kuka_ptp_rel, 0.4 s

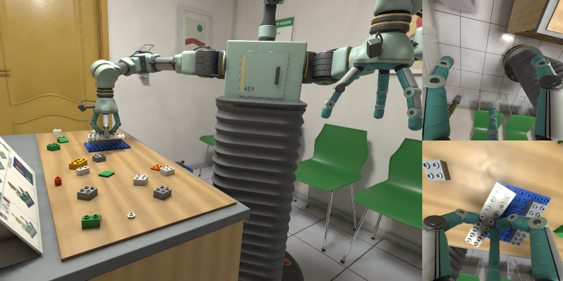R joints 89 115 -101 118 -124 95 -58, 190 -572 67, 0 0 -100, -83 -55 0, 23, tips 0 -34 135, 14 8 130, -5 7 132. L joints 104 44 -87 102 -121 124 -73, 481 226 250, 0 0 -100, 0 -100 0, 142, tips 0 82 147, 71 -41 147, -71 -41 147. Torso joints 339. Base. Camera 1025 23 298, -95 -20 -23, -22 97 6

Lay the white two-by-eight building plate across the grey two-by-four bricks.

R: PTP_REL {A1 -2.64, A2 5.39, A3 -0.11, A4 -6.75, A5 3.72, A6 -4.01, A7 -19.63}
R: GRIP(8.4)
L: PTP_REL {A1 -0.22, A2 -0.03, A3 -0.04, A4 -0.09, A5 -0.07, A6 -0.18, A7 0.02}
SET_torso({t1 1.5})
